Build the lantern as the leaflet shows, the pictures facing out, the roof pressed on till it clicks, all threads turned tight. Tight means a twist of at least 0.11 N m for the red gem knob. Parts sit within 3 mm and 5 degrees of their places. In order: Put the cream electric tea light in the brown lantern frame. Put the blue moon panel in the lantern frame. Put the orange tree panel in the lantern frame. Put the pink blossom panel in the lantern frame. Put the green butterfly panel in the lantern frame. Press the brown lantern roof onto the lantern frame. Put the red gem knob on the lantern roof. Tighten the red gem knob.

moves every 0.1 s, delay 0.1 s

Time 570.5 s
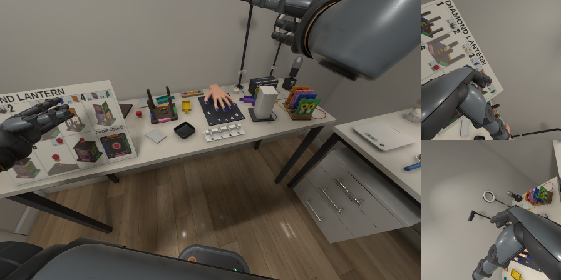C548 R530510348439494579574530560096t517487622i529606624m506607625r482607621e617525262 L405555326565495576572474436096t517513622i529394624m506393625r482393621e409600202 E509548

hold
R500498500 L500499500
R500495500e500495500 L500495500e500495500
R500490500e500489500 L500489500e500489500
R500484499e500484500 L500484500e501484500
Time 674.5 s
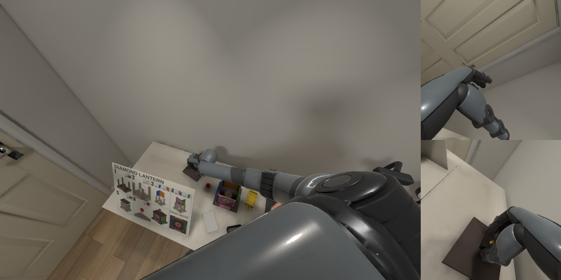C551 R473704362497600502419497558026t517524624i525566625m506566625r487540566e552613296 L368554260515495599595474485096t517513622i529394623m506393625r482393621e439599158 E477551

Rr500500497
R500493500t504532488i499484495m500483493r500500497
R500481500r500500497
R505469497500495500500r500500497
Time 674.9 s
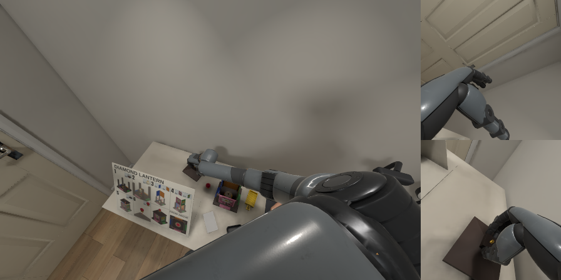C551 R473702362497600502419497558024t517526623i525566625m506566624r487540562e555612295 L368554260515495599595474485096t517513622i529394623m506393625r482393621e439599158 E477551

R512459491500487500500
R518454485500481500500r500500497
R521453482499478500500
R523454480499476500500
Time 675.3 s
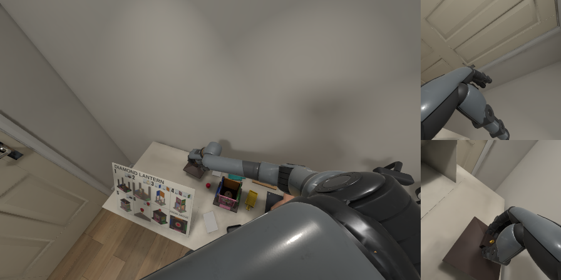C551 R479684358497600502409496541024t517526623i525566625m506566625r487540559e574602302 L368554260515495599595474485096t517513622i529394623m506393625r482393621e439599158 E477551

R525456479499474500500r500501499
R527463476499471499500
R529472475499469499500
R530481474498468499500r500501499
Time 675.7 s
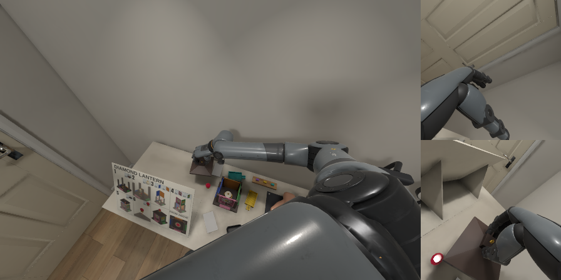C551 R490667348497600502400497502024t517526623i525566625m506566625r487541558e589583309 L368554260515495599595474485096t517513622i529394623m506393625r482393621e439599158 E477551

R531490474498468500500
R531496475499467500500
R530499474499467500500
R530499474499468499500
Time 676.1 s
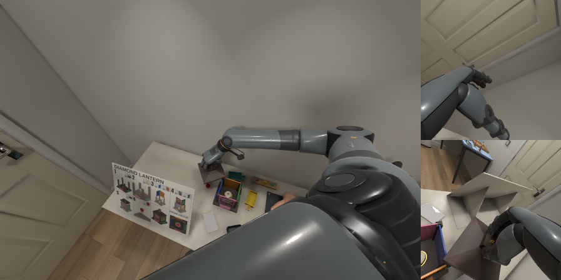C551 R503664337498600500410498456024t517526623i525566625m506566625r487542557e593576310 L368554260515495599595474485096t517513622i529394623m506393625r482393621e439599158 E477551

R531499474499468499500
R531500474499467500500
R530502474499467500500
R528505478500471499500
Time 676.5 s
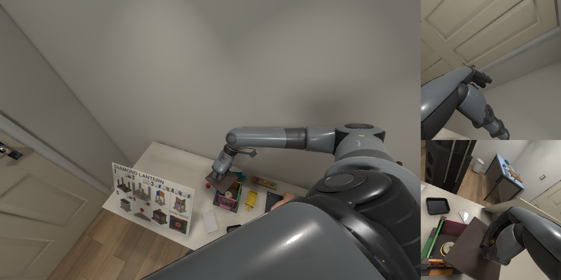C551 R516664326498600499440498420024t517526623i525566625m506566625r487542557e596574309 L368554260515495599595474485096t517513622i529394623m506393625r482393621e439599158 E477551

R523508482500477499500
R515507488499485500500
hold
hold
